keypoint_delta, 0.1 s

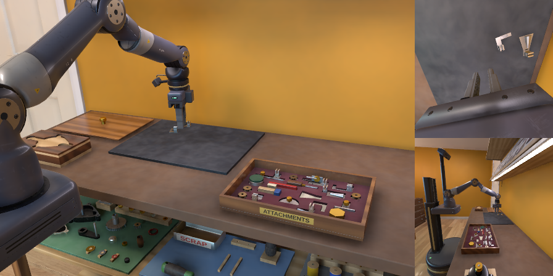R -111 453 1242, 0 100 0, 19 0 98, 21. Base. Camera 515, -2 38 92, 100 6 0

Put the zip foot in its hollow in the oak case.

R480505543500500502498500503 B500500500
